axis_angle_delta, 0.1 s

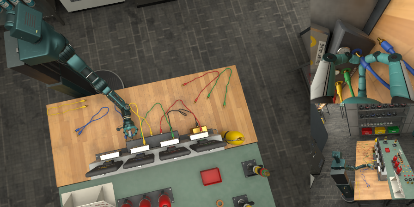R 320 -596 44, 0 -87 -50, 0 50 -87, 15, tips 0 -14 134, 14 8 136, -15 8 136. Base. Camera 518 -568 1482, 3 14 -99, 98 -22 0

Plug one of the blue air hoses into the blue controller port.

position: 0.1 -0.2 0.4; rotation: -0.40 0.10 -0.91 1.0; gripper: 0.0; thumb: 0.0 0.1 0.0; index: -1.8 -0.4 -1.2; middle: 1.8 -0.4 -1.3
